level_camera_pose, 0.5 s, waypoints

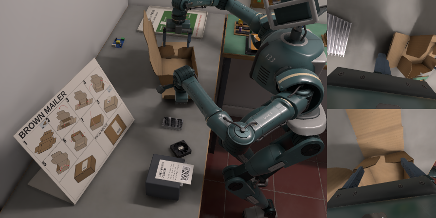R 71 860 1377, -5 100 -7, 100 5 2, 105. L 74 897 1015, -3 91 42, -2 -42 91, 0. Base. Camera 946, 1 69 73, 100 -1 0
R518715594495600493600505502105 L518724504497591542498458591000 B500500500

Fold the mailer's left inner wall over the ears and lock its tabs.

R517716595495600493600505502106 L518726506498591542498458591005
